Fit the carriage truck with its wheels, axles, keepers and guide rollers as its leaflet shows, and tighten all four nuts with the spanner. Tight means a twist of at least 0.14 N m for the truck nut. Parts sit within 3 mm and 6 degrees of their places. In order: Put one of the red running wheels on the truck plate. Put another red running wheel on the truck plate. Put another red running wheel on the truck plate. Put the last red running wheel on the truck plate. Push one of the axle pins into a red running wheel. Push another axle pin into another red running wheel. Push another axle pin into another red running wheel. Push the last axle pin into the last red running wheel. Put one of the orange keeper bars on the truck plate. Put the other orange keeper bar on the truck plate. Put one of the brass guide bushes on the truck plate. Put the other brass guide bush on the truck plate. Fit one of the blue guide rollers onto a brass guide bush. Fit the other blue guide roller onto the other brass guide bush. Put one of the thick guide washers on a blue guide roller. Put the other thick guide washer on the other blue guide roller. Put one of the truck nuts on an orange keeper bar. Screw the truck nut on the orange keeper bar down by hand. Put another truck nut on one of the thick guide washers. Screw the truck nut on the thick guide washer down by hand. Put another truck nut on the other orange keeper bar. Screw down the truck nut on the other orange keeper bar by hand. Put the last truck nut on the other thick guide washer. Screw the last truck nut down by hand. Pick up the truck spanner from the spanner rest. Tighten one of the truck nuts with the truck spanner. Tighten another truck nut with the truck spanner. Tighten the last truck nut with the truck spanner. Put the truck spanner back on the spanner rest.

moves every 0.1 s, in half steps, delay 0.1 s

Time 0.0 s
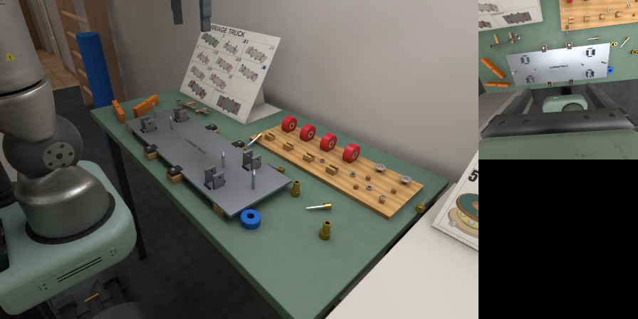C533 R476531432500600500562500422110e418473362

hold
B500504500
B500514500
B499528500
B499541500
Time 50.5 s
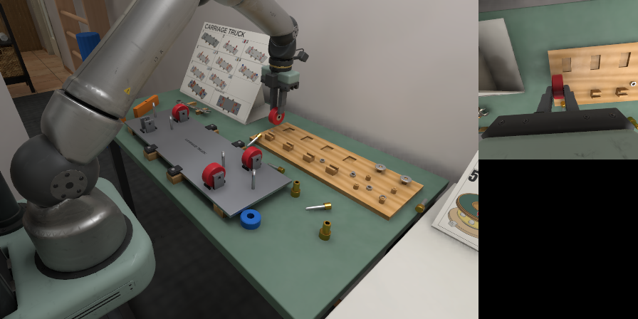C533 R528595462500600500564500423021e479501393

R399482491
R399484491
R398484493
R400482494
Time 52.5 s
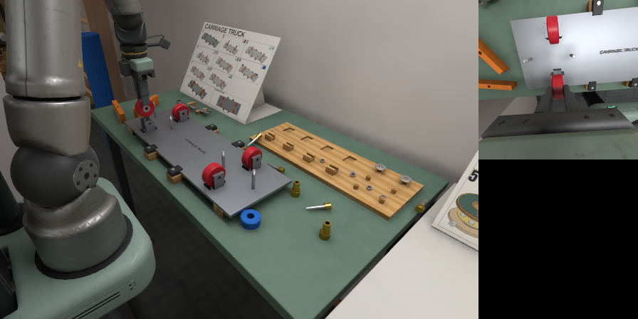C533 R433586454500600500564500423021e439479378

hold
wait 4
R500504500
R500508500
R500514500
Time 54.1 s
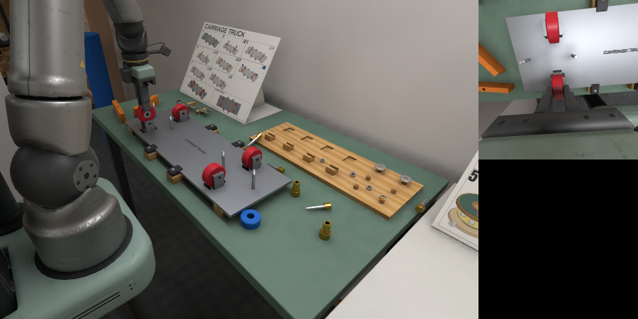C533 R434592454500600500564500423021e440481381

R500528500
R500526500
R500520500e510506513
R500512500
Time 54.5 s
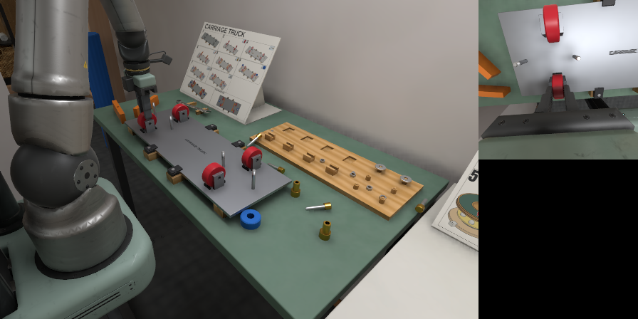C533 R433598454500600500564500423021e441482384

hold
hold
R499500499500500500510
R499500499500500500509
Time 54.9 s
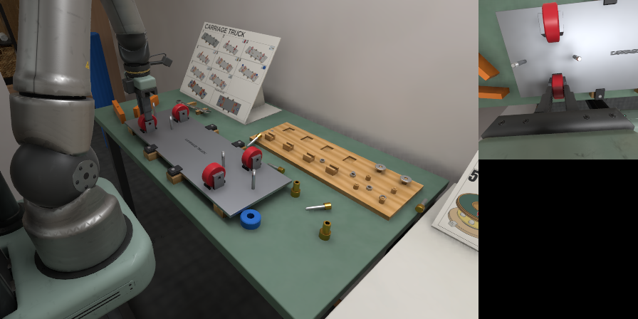C533 R434598454500600500564500423031e442482384

hold
hold
hold
hold
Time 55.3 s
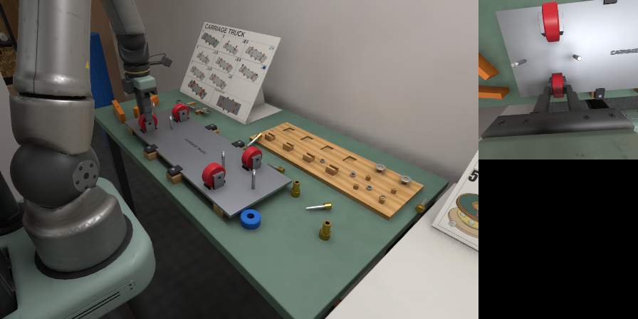C533 R433598454500600500564500423030e442482384

R501484501
R507470501
R524470498501500499500
R544478495503500497500
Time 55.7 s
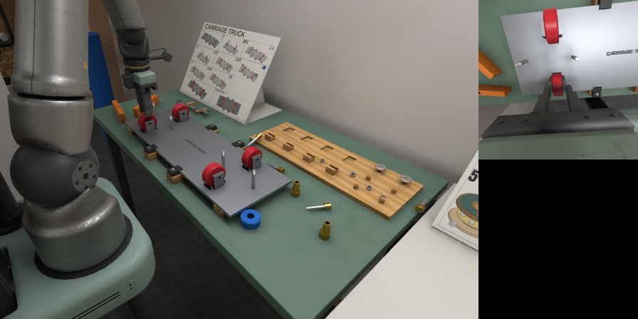C533 R436593454501600500564500423030e441481381

R571492494506500494500
R593504491506502491500
R606510489506502491500
R609510489507500490500
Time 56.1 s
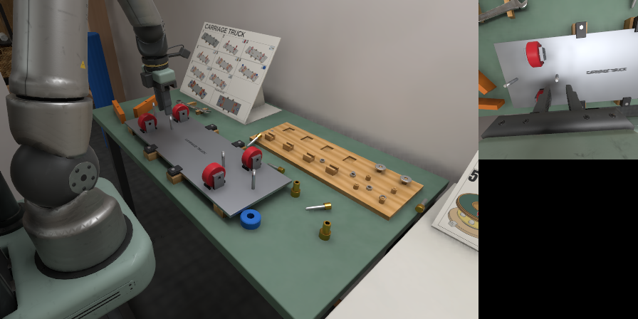C533 R455593452506600504563500423030e445480377

R610510490507500490500
R610510490508502491500
R610510490508502491500
R609510489507500490500
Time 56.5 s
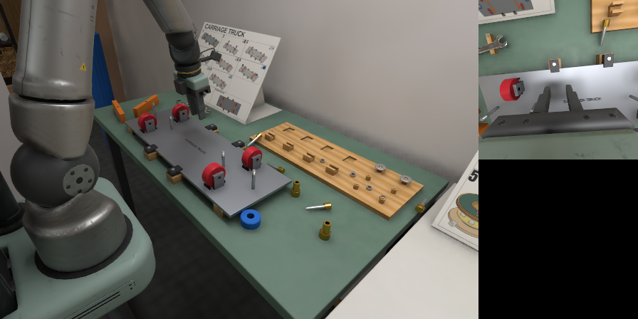C533 R480595450512599510563500422030e451481377

R609510489507500490500
R610508490507502490500
R607508490507502490500
R602510491506500491500
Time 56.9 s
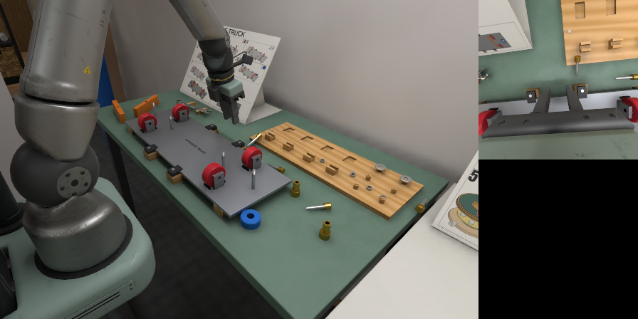C533 R504597448519597515562500422030e459483378

R579518491506500494500
R554526494506500494500
R528530497
R511530500
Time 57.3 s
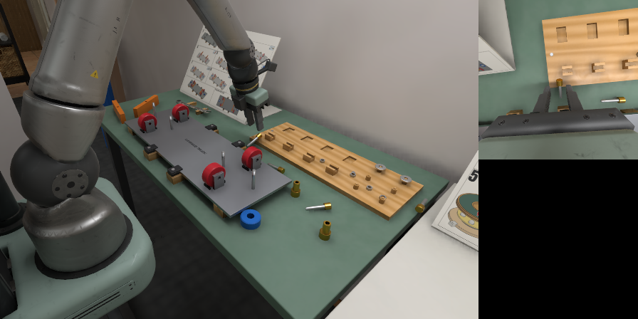C533 R517603446523596518562500422030e465486380

R501520501
hold
hold
hold
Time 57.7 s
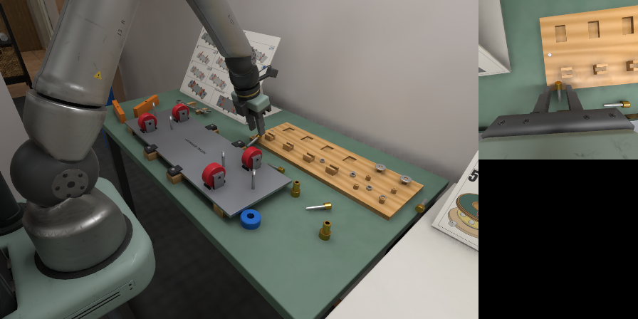C533 R518605447523596519562500422030e466487381

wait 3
R503512500
R506524503500502500500
R506528506
R506524506
